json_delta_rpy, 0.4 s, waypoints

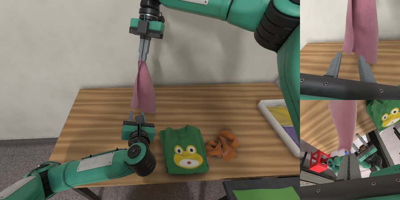R 615 -2 1162, -42 19 -89, -42 -91 0, 3. L 498 32 972, 96 9 -25, 2 -97 -26, 36. Base. Head -3 46. Camera 136 -4 1433, 69 -4 -72, -5 -100 0

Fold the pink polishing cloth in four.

{"right": {"position": {"x": 0.1, "y": 0.2, "z": 0.0}}, "left": {"position": {"x": 29.3, "y": 1.5, "z": -7.9}, "rotation": {"roll": 0.0, "pitch": -0.1, "yaw": 0.0}}, "head": {"pan": -0.1, "tilt": 0.0}}
